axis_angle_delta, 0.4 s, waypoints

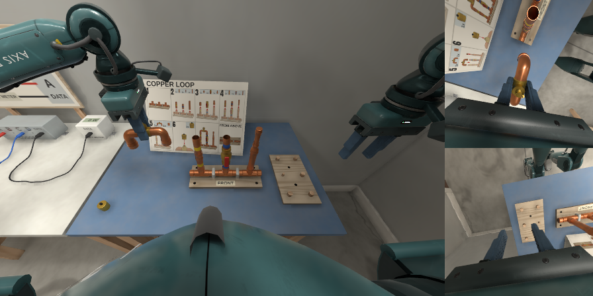R 327 -348 235, -1 2 -100, 2 100 2, 52. L 422 175 254, 1 1 -100, -100 -8 -1, 25. Base. Head -4 46. Camera 110 -5 501, 69 -5 -72, -7 -100 0

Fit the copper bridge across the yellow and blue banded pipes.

right position: 0.0 0.0 0.0
left position: -1.1 -12.8 4.9; rotation: 0.01 0.02 -1.00 8.1; gripper: 0.0
base: 0.0 0.0 0.0
head: -0.1 0.0
